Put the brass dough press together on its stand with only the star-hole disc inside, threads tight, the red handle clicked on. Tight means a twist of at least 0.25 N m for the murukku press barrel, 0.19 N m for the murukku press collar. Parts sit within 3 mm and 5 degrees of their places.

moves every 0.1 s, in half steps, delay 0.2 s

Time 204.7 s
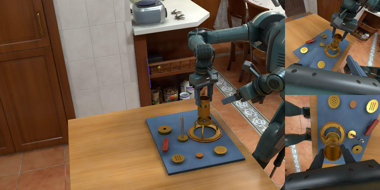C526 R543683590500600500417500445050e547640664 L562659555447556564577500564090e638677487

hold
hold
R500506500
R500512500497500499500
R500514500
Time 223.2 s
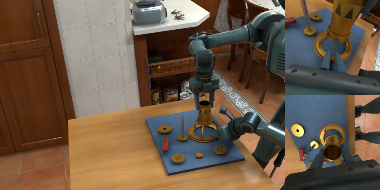C526 R543687590500600499597500524055e548645664 L550715580449559562578501563014e641700509

hold
R498502501500496500500
R498502501502462499500
R498502501502418499500
R499500498500392500500
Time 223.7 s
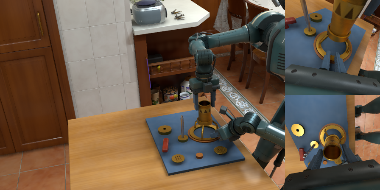C526 R543687590500600499596500527059e548644664 L550715580449559562578501563014e641700509

R499502498500388500500
R498502501500386500500
R498500501500386500500
R498500501500386500500
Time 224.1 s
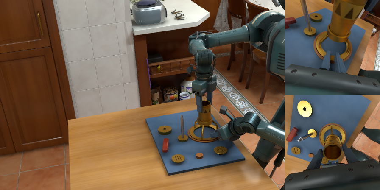C526 R543687590500600499551501586059e547643664 L550715580449559562578501563014e641700509

R497500499502386499500
R497502499502386499500
R500502500500386500500
R500502500500386500500
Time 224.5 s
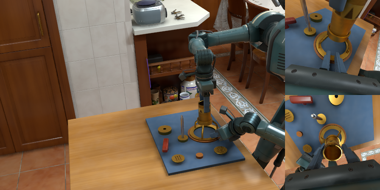C526 R543687590500600500471501596059e547641664 L550715580449559562578501563014e641700509

R498500501500386500500
R497500499500386500500
R498500501500386500500
R500500500500386500500
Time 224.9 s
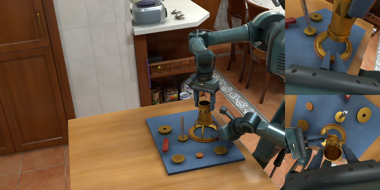C526 R543687590500600499410500543059e547640664 L550715580449559562578501563014e641700509

R499502498502386499500
R497502499502386499500
R498502501500386500500
R498500501500386500500
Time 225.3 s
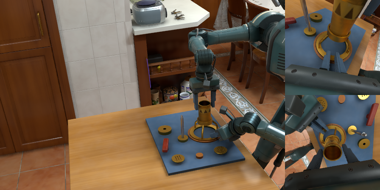C526 R543687590500600499407500462059e547640664 L550715580449559562578501563014e641700509

R500500500500386500500
R499500498502386499500
R497502499502386499500
R497502499500386500500
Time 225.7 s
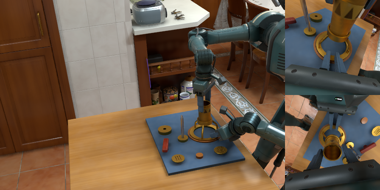C526 R544687590500600499475499403059e547639664 L550715580449559562578501563014e641700509

R498500501500386500500
R498500501502386499500
R498500501502386499500
R499502498500384500500
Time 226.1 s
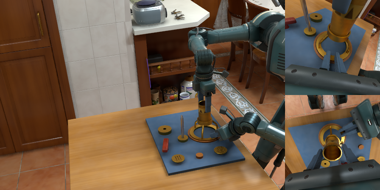C526 R543687590500600499546499411059e547638664 L550715580449559562578501563014e641700509

R500502500500388500500
R500502500500424500500
R497500499500468500500
R497500499
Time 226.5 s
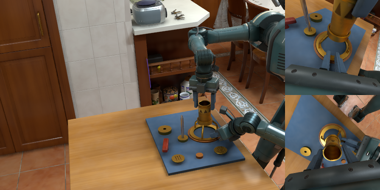C526 R543687590500600499596500471059e547638665 L550715580449559562578501563014e641700509

R497500499500500500479
hold
R500502500
hold
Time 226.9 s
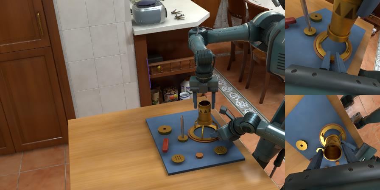C526 R543687590500600499597500478052e547638665 L550715580449559562578501563014e641700509

R498502501500502500500
R498502501500534500500
R498502501500576500500
R498502501500602500500
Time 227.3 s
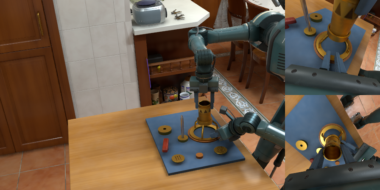C526 R543687590500600499595500469049e547638665 L550715580449559562578501563014e641700509

R498502501500606500500
R498502501500606500500
R498502501500608500500
R500502500500608500500
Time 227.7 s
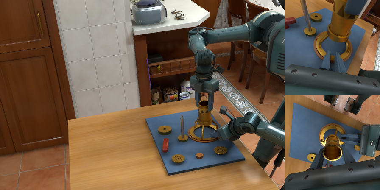C526 R543687590500600499557499418049e547638664 L550715580449559562578501563014e641700509

R499502498498606501500
R499502498498606501500
R499502498498606501500
R499502498498606501500
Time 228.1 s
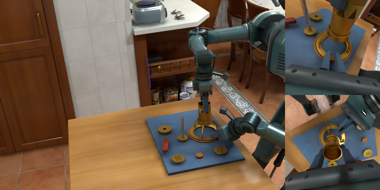C526 R543687590500600500483500402049e547639664 L550715580449559562578501563014e641700509

R499502498498608501500
R499502498498608501500
R499502498498606501500
R499502498498606501500
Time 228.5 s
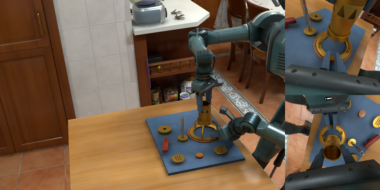C526 R543687590501600500418500442049e547640664 L550715580449559562578501563014e641700509

R499502498499608503500
R499502498499608503500
R499502498499604503500
R497502499499572503500
